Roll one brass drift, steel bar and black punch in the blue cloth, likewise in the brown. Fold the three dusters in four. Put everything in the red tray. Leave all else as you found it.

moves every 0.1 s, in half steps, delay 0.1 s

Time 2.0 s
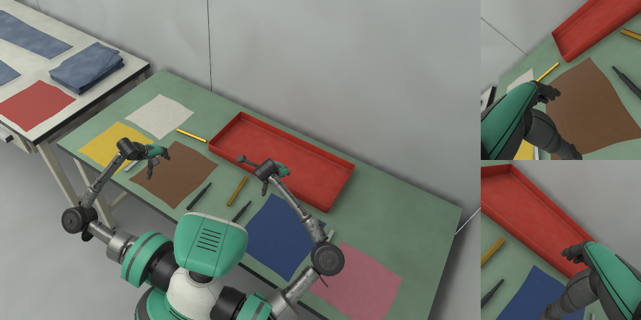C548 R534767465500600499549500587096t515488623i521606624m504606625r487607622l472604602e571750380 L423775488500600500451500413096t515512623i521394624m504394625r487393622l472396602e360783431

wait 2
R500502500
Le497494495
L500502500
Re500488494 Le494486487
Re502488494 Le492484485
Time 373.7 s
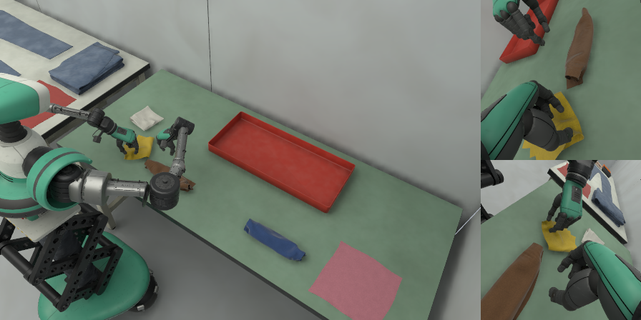C548 R426786519500600500416501555017t515525624i515570626m506543574r490540566l479539560e444730425 L381802532499600500400499495017t515476624i515431625m506457574r490460566l479461559e275752552

L503520499
L502520501
L502520501
L500516500
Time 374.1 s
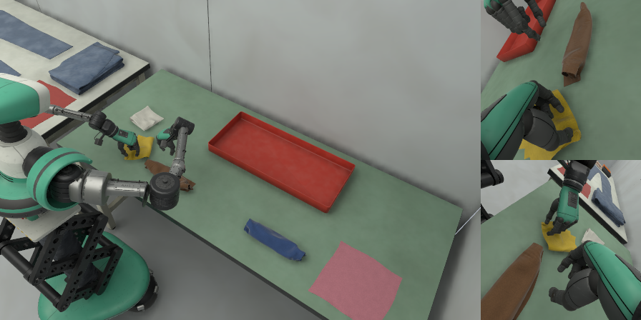C548 R426786519500600500416501555017t515525624i515570626m506543574r490540566l479539560e444730425 L382807532499600500400499495017t515476624i515431625m506457574r490460566l479461559e276754552

L501510498
L501506498
hold
hold
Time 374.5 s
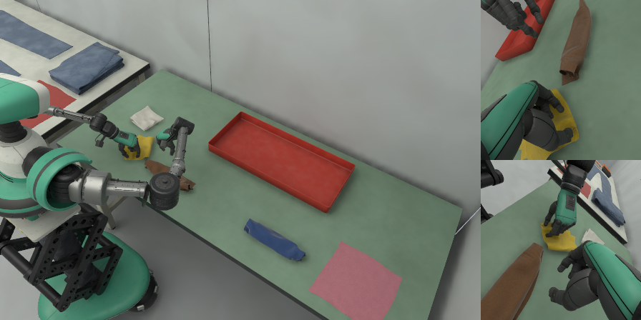C548 R426786519500600500416501555017t515525624i515570626m506543574r490540566l479539560e444730425 L382809532499600500400499495018t515476624i515431625m506457574r490460566l479461559e276754551

hold
Lt501496500i500502500
Lt501495500i500504500
hold
Lt500496500i500504500
Lt500496500i500504500
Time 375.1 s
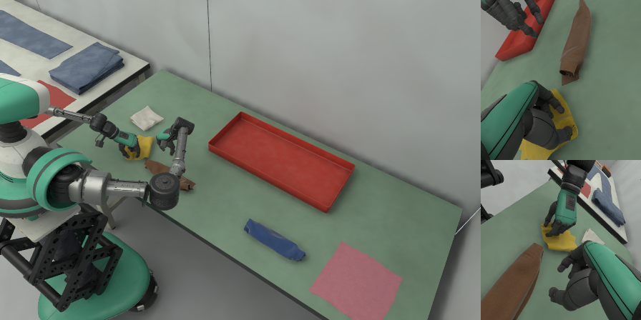C548 R426786519500600500416501555017t515525624i515570626m506543574r490540566l479539560e444730425 L382809532499600500400499495013t515473624i515434625m506457574r490460566l479461559e276755551

Lt500495500i500505500
Lt500495500i500505500
Lt500495500i500505500
Lt501495500i501506500
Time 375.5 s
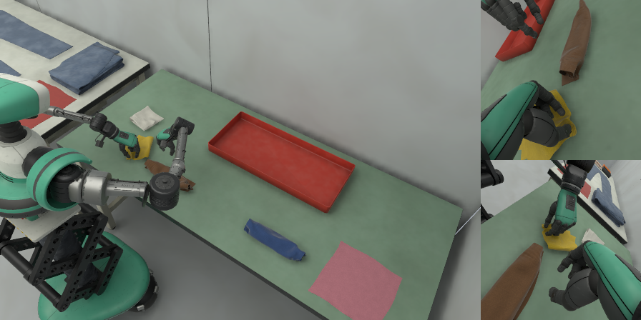C548 R426786519500600500416501555017t515525624i515570626m506543574r490540566l479539560e444730425 L382808532499600500400499495007t515469625i515438626m506457574r490460566l479461559e276755551

Lt501495500i501506500
Lt501494500i501506500
Lt500494500i501507500
Lt500494499i501507499
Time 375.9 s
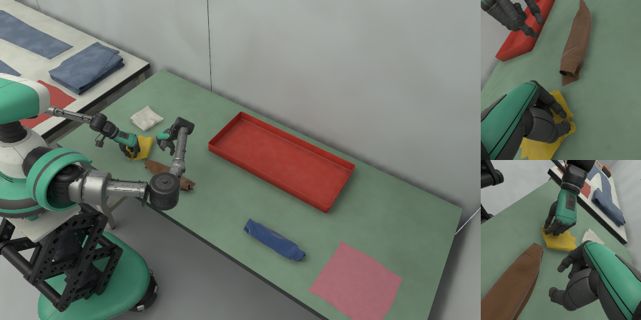C548 R426786519500600500416501555017t515525624i515570626m506543574r490540566l479539560e444730425 L382808532499600500400499495000t515464625i516444626m506457574r490460566l479461559e276755551

Lt500493499i501508498
Lt500492499
Lt502481493i503518493m500500498r500500499l500500499
Lt504467484i506532483m500500497r500500497l500500497
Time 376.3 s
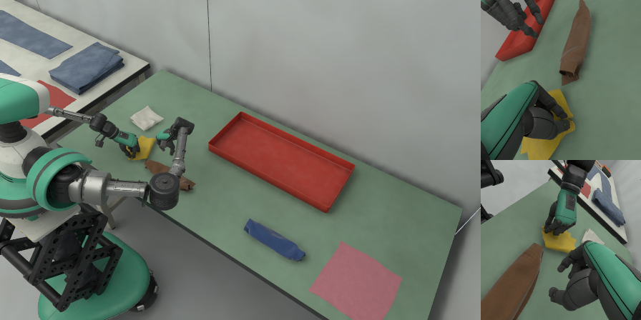C548 R426786519500600500416501555017t515525624i515570626m506543574r490540566l479539560e444730425 L382808532499600500400499495000t515461625i516446626m506457574r490460566l479461559e276754551

Lt505460477i508541475m500500497l501500497
Lm500500497r500500497
Lm500500497r500500497l501499498
Lt506462478m500500497l500500498
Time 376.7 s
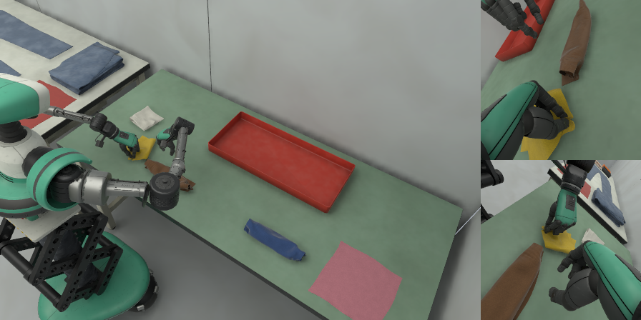C548 R426786519500600500416501555017t515525624i515570626m506543574r490540566l479539560e444730425 L382808532499600500400499495000t514459624i517447626m506456570r490460562l479461556e276755551

Lm500500497r500500497l500500498
Lm500500497l500500498
Lm500500497r500499497l500499498
Lt507464479m500500497l500499498
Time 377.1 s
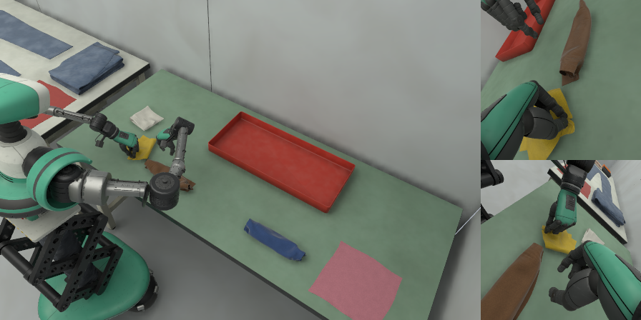C548 R426786519500600500416501555017t515525624i515570626m506543574r490540566l479539560e444730425 L382808532499600500400499495000t513457624i517446626m507456566r491460559l479460553e276755551

hold
Lm500499498r499499499l500499499
hold
Lm500499499r500499499l500499499
Lr500499499
Lr500498499
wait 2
L498498499
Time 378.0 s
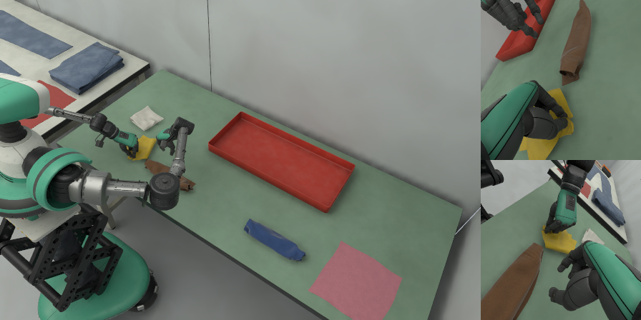C548 R426786519500600500416501555017t515525624i515570626m506543574r490540566l479539560e444730425 L382809532499600500400499495000t513457624i517446626m506455563r490457556l478458551e276755551

L500488500
L504476501
L506464500500502500500
L508456501499506497500
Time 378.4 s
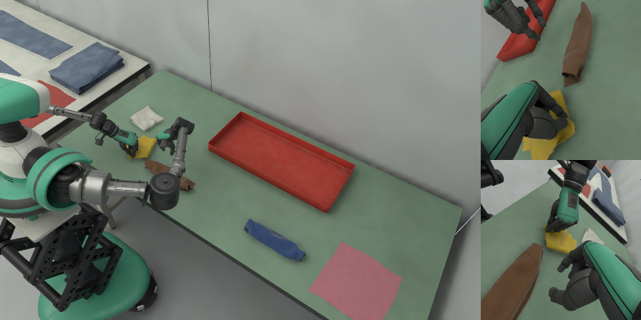C548 R426786519500600500416501555017t515525624i515570626m506543574r490540566l479539560e444730425 L383805532499600500400499495000t513457624i517446626m506455563r490457556l478458551e276754552

L512448502499510496500
L515444505500512494500
L517442506500514494500
L516442508499512496500
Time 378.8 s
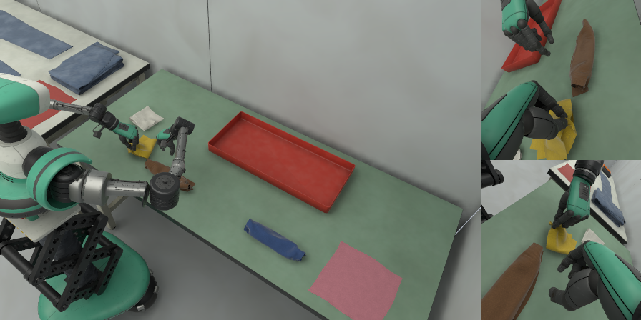C548 R426786519500600500416501555017t515525624i515570626m506543574r490540566l479539560e444730425 L385795533502600500400502502000t513457624i517446626m506455563r490457556l478458551e278750554

L518442510499512496500
L516444510500512494500
L513444513498512493500e507474511
L510444514498514493500
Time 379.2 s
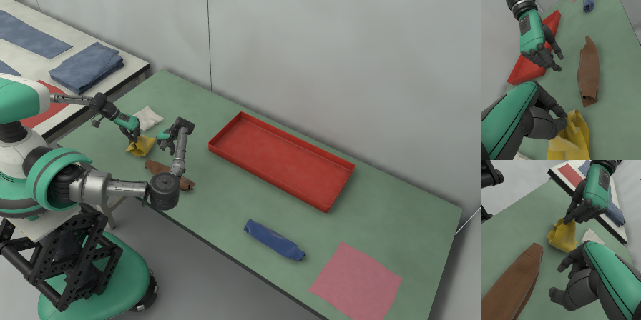C548 R426786519500600500416501555017t515525624i515570626m506543574r490540566l479539560e444730425 L389783534506600500401506511000t512457624i517446626m506455563r490457556l478458551e280746555

L511442516498514493500
L511442516498514493500
L511442516498516493500
L511442518499516491500
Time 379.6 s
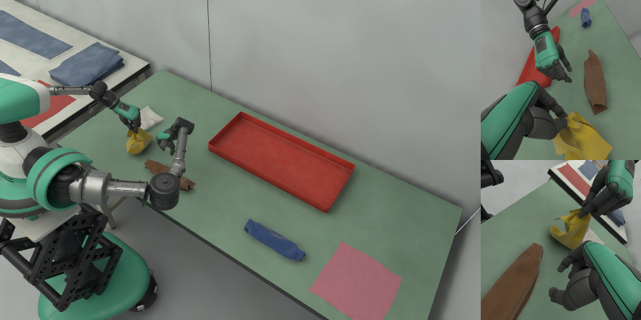C548 R426786519500600500416501555017t515525624i515570626m506543574r490540566l479539560e444730425 L391772538511599497403511521000t512457624i517446626m506455563r490457556l478458551e281742557

L509442518499516491500
L508444515499514491500
L506446513501514492500
L503446510503514491500
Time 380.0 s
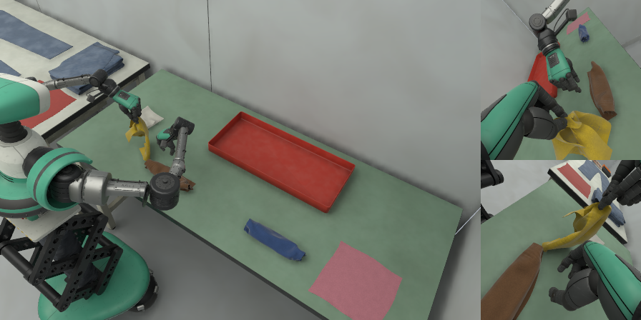C548 R426786519500600500416501555017t515525624i515570626m506543574r490540566l479539560e444730425 L393760541516599495406517531000t512457623i517447626m506455563r490457556l478458551e283739558

L501446509506514489500
L499448508508514488500e499482504
L497452508508512488500e497482503
L496458507508510490500
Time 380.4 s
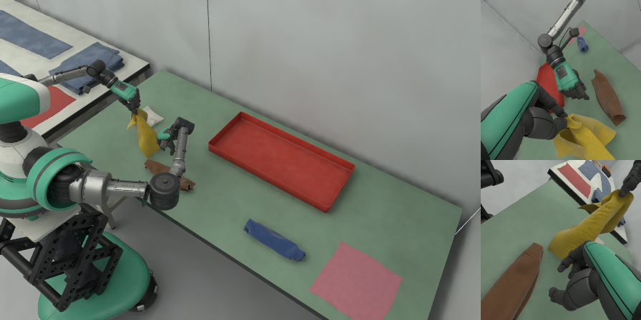C548 R426786519500600500416501555017t515525624i515570626m506543574r490540566l479539560e444730425 L394749543523597498412522541000t512457623i517447626m506455563r490457556l478458551e284736559

L496466505505508491500
L496474505504508493500
L497482503
L499490502501502498500
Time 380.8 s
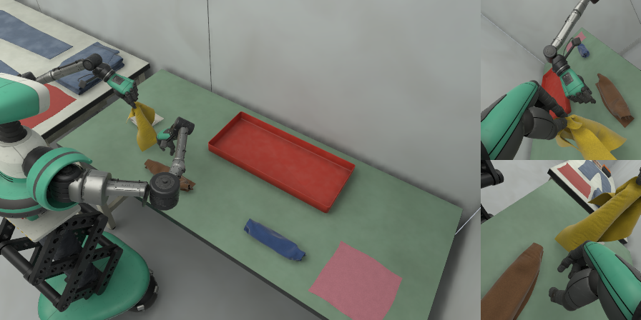C548 R426786519500600500416501555017t515525624i515570626m506543574r490540566l479539560e444730425 L394743544529596500416525547000t512457623i517447626m506455563r490457556l478458551e283734559

L500496500
hold
hold
hold
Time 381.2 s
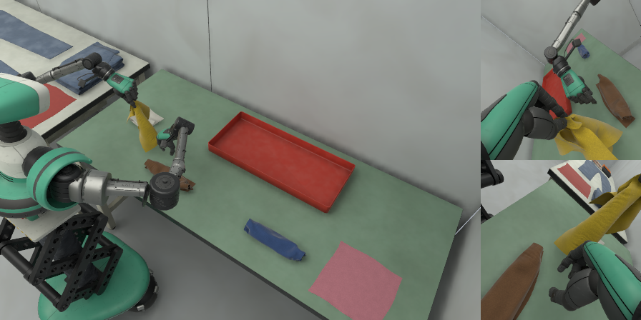C548 R426786519500600500416501555017t515525624i515570626m506543574r490540566l479539560e444730425 L394742544529596500416526547000t512457623i517447626m506455563r490457556l478458551e283734559

hold
hold
hold
hold
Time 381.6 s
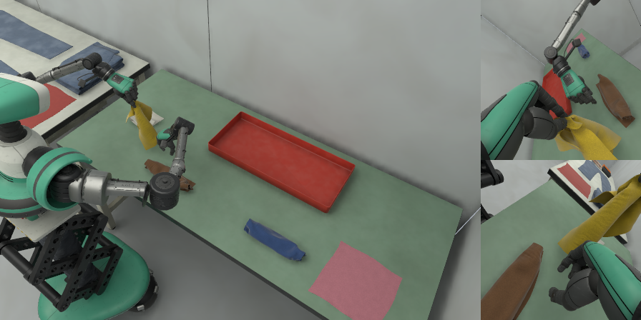C548 R426786519500600500416501555017t515525624i515570626m506543574r490540566l479539560e444730425 L394742544529596500416526547000t512457623i517447626m506455563r490457556l478458551e283734559

hold
hold
hold
hold
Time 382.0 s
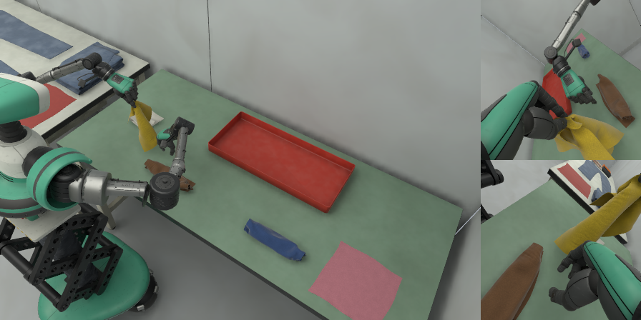C548 R426786519500600500416501555017t515525624i515570626m506543574r490540566l479539560e444730425 L394742544529596500416526547000t512457623i517447626m506455563r490457556l478458551e283734559

hold
hold
hold
hold
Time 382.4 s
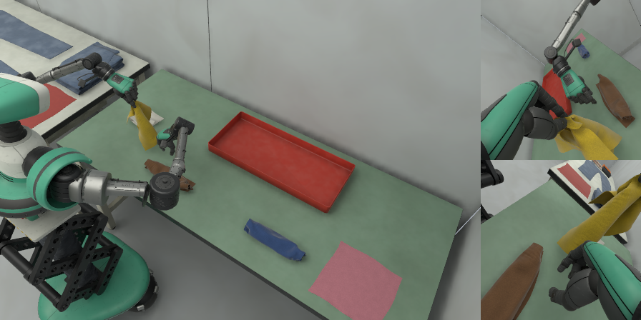C548 R426786519500600500416501555017t515525624i515570626m506543574r490540566l479539560e444730425 L394742544529596500416526547000t512457623i517447626m506455563r490457556l478458551e283734559

hold
hold
hold
hold
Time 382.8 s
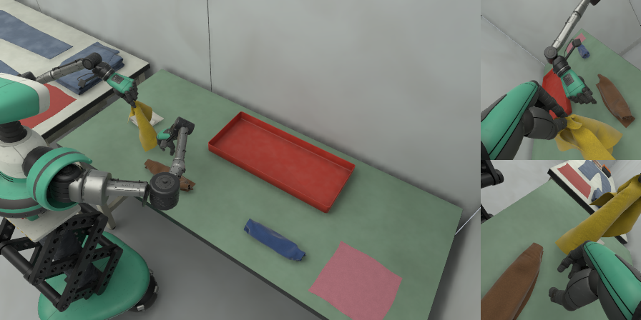C548 R426786519500600500416501555017t515525624i515570626m506543574r490540566l479539560e444730425 L394742544529596500416526547000t512457623i517447626m506455563r490457556l478458551e283734559

hold
hold
hold
hold
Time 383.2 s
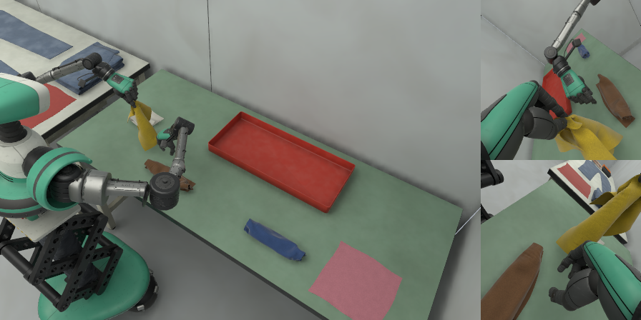C548 R426786519500600500416501555017t515525624i515570626m506543574r490540566l479539560e444730425 L394742544529596500416526547000t512457623i517447626m506455563r490457556l478458551e283734559

hold
hold
hold
hold
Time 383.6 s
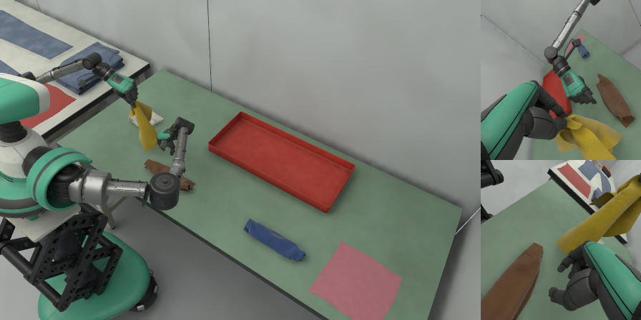C548 R426786519500600500416501555017t515525624i515570626m506543574r490540566l479539560e444730425 L394742544529596500416526547000t512457623i517447626m506455563r490457556l478458551e283734559

hold
hold
hold
hold
hold
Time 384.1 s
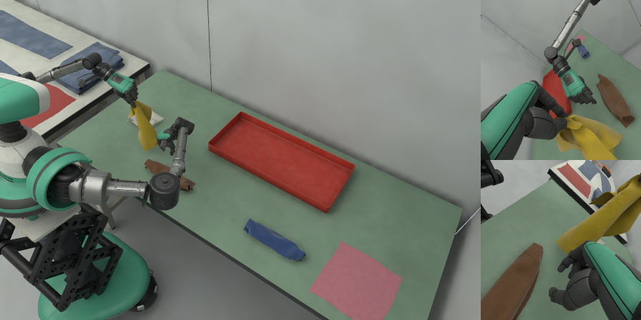C548 R426786519500600500416501555017t515525624i515570626m506543574r490540566l479539560e444730425 L394742544529596500416526547000t512457623i517447626m506455563r490457556l478458551e283734559

L496504501
L492510504500502500500
L487516506
L482520509498502499500
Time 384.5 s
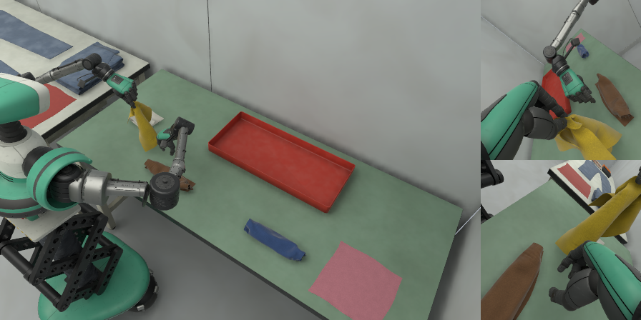C548 R426786519500600500416501555017t515525624i515570626m506543574r490540566l479539560e444730425 L393744545529596499416526548000t512457623i517447626m506455563r490457556l478458551e282734559

L475526511496502499500
L471530511
L466536512498502499500
L462540512496502499500
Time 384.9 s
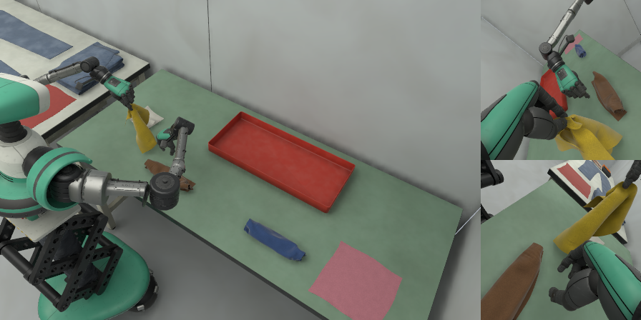C548 R426786519500600500416500555017t515525624i515570626m506543574r490540566l479539560e444730425 L388749547530595498417527548000t512457623i517447626m506455563r490457556l478458551e277737558

L459540514496502499500
L458538513496502501500
L456538512
L456538512497502501500
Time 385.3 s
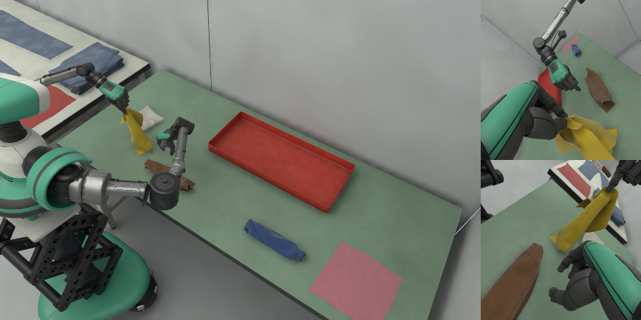C548 R426786519500600500416500555017t515525624i515570626m506543574r490540566l479539560e444730425 L379757549530595495418529549000t512457623i517447626m506455563r490457556l478458551e268741556

L458538513496502499500e454502487
L458540511496502499500
L458540511497502501500
L460540512497502501500
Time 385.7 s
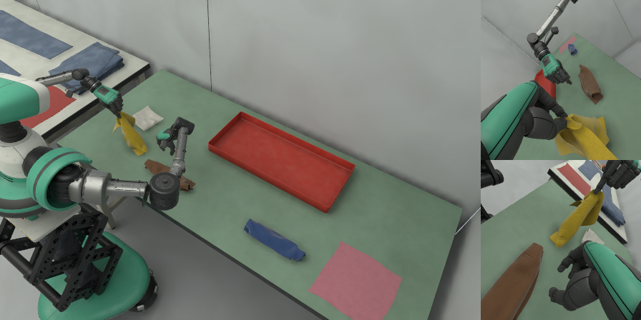C548 R426786519500600500416500555017t515525624i515570626m506543574r490540566l479539560e444730425 L370766552530595492418530549000t512457623i517447626m506455563r490457556l478458551e259742553

L460540512496502501500
L460542512496502501500
L458540511497502501500
L458540511497504501500
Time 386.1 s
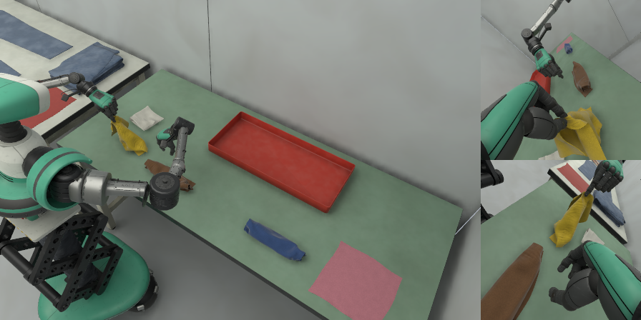C548 R426786519500600500416500555017t515525624i515570626m506543574r490540566l479539560e444730425 L362774554530595490419531549000t512457623i517447626m506455563r490457556l478458551e251743550

L460540512
L460542512497502503500
L460542512497502501500
L458540511497502501500
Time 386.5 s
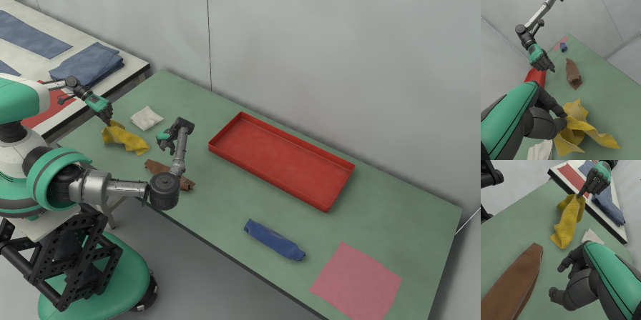C548 R426786519500600500416500555017t515525624i515570626m506543574r490540566l479539560e444730425 L354782557528595487419531550000t512457623i517447626m506455563r490457556l478458551e246743547

L460540512497502501500
L459540514497502501500
L459540514497502501500
L458538513497504501500
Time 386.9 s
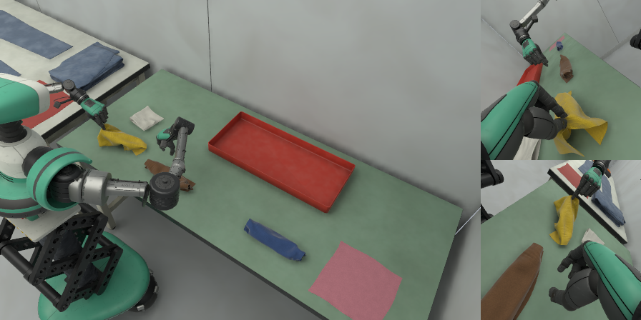C548 R426786519500600500416501555017t515525624i515570626m506543574r490540566l479539560e444730425 L345791559528595485420531551000t512457623i517447626m506455563r490457556l478458551e241743544

L458538513
L459538514497502501500e489494494
L462536512497502503500
L465532511
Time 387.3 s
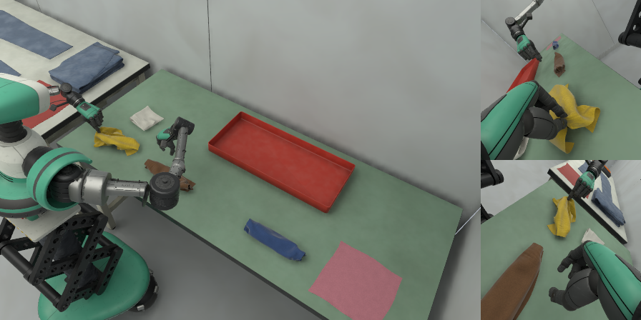C548 R426786519500600500416501555017t515525624i515570626m506543574r490540566l479539560e444730425 L337799562527595483421532552000t512457623i517447626m506455563r490457556l478458551e238742542

L470526509500504500500
L477520507
L482514504
L486512504
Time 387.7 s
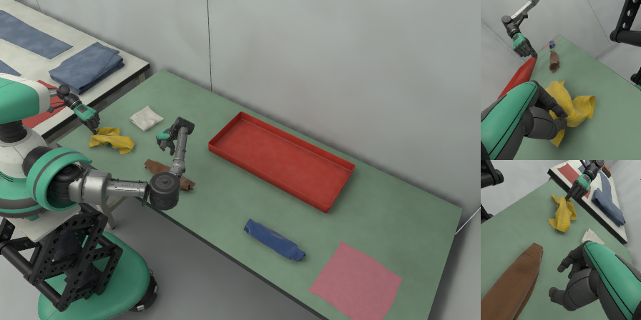C548 R426786519500600500416501555017t515525624i515570626m506543574r490540566l479539560e444730425 L331804564526595483421532553000t512457623i517447626m506455563r490457556l478458551e237742541

hold
L497500501
hold
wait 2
R488500504
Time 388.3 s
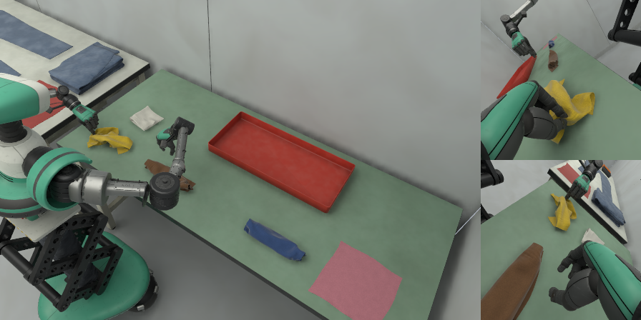C548 R426786519500600500416501555017t515525624i515570626m506543574r490540566l479539560e444730425 L329805564526595483421531553000t512457623i517447626m506455563r490457556l478458551e237742541

R475502513
R457502521e499498521
R442504529e499498529
R434504533
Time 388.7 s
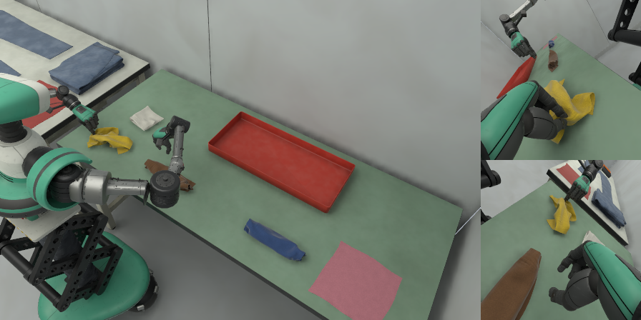C548 R420786522500600500416501555017t515525624i515570626m506543574r490540566l479539560e444730428 L330805564526595483421531553000t512457623i517447626m506455563r490457556l478458551e237742541

R434506533
R434504533
R434504533
R434504533
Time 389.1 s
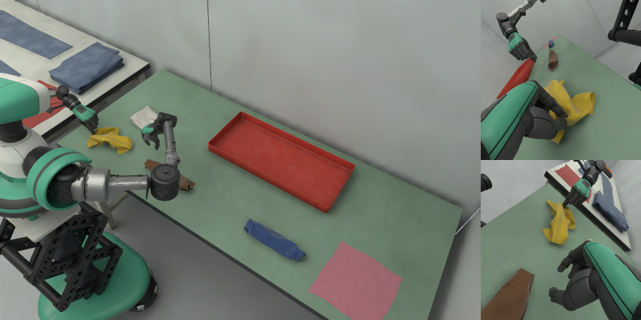C548 R407788529501600499416501555017t515525624i515570626m506543574r490540566l479539560e443731435 L329805564526595483421531553000t512457623i517447626m506455563r490457556l478458551e237742541

R434504533e490500543
R434504533
R434504533
R435506531
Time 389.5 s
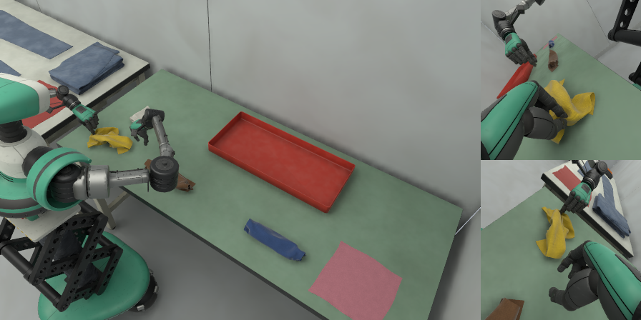C548 R394788536501600499416501555017t515525624i515570626m506543574r490540566l479539560e441731444 L329805564526595483421531553000t512457623i517447626m506455563r490457556l478458551e237742541

R437506529
R449504525
R465502518
R482500509
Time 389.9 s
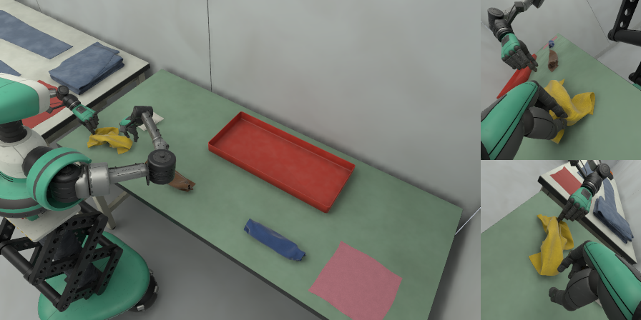C548 R382790541501600499416501555017t515525624i515570626m506543574r490540566l479539560e437733453 L329805564526595483421531553000t512457623i517447626m506455563r490457556l478458551e237742541

hold
hold
hold
R494500498501498498500t500501500i500497499
R487504496503496497500t500507499i500492498m500500499r500500499l500500499e501494503
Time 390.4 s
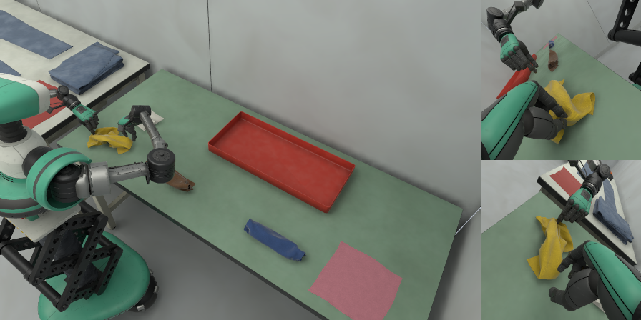C548 R381790542501600500416501555017t515525624i515570626m506543574r490540566l479539560e437733455 L329805564526595483421531553000t512457623i517447626m506455563r490457556l478458551e237742541

R477508492506492496500t500502500i500498500m500501500r499500500l501500500
R473512493506490496500t500504499i500497499r500500499l500500499
R469514492506488496500t501511497i501489497m500500497r500500498l500500498
R471518492506488494500t500499501i500502501m499500500r500501500l500500501
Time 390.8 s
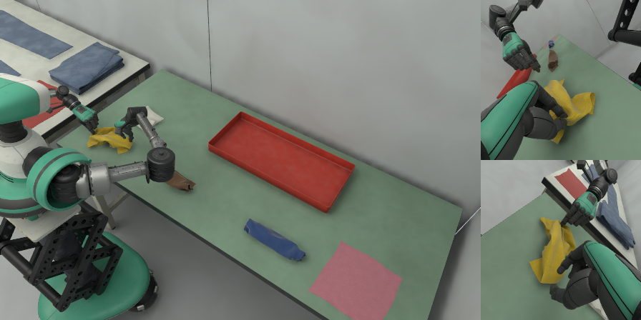C548 R377791541503600503414501551011t515528624i515566625m507544574r490540566l479539559e436733456 L329805564526595483421531553000t512457623i517447626m506455563r490457556l478458551e237742541

R473522493508488494500i499506502m500500501r500500501l500500501
R475526492508490494500m500500502
R475528492506492496500
R479528495t500499500
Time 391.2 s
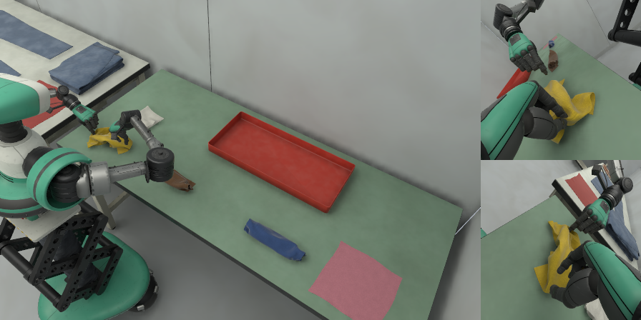C548 R371796540507599508410503544012t515528625i515567626m506544574r490540566l479539559e435735457 L329805564526595483421531553000t512457623i517447626m506455563r490457556l478458551e237742541

R480534495
R482538496500498500500
R487534496
R491524497
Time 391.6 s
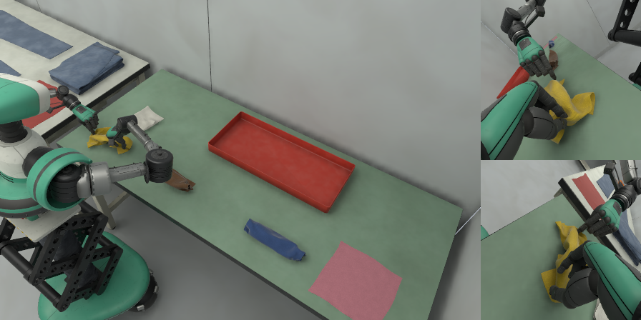C548 R367802539508599509409503542013t515528625i515567626m506544574r490540566l479539559e434738459 L329805564526595483421531553000t512457623i517447626m506455563r490457556l478458551e237742541

R496514499e499498502
Ri500499500e499494502
hold
hold
